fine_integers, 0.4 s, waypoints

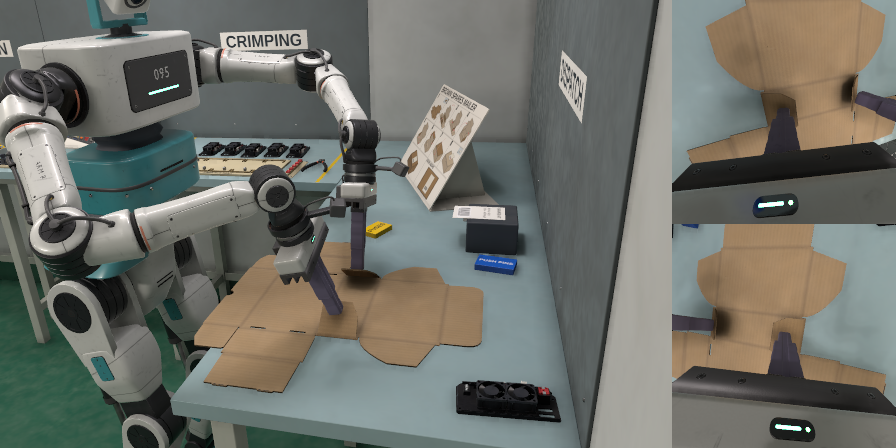R 555 -162 47, 24 29 -93, 10 -96 -27, 0. L 542 11 45, 2 -27 -96, 9 -96 27, 0. Base. Camera 883 -972 564, -34 86 -38, 94 34 -5
55526,-16162,4674,-28326,-931,-3600,0,54226,1131,4496,28626,1407,155,0,0,0,0

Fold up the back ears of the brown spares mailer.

55408,-15108,2590,-28338,-922,-3594,51,54360,6,2336,28636,1411,189,46,-25,4,1
